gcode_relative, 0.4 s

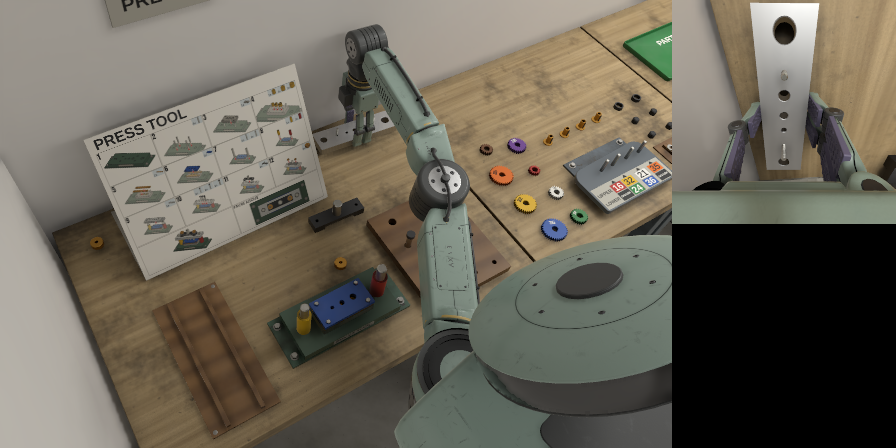R 828 -360 882, 0 0 -100, -97 24 0, 54. Base. Camera 135 382 1931, 40 -41 -82, -65 -76 6

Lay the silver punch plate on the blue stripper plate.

G91 G1 X-41.3 Y22.4 Z50.1 A0.0 B0.0 C0.0 S44.1
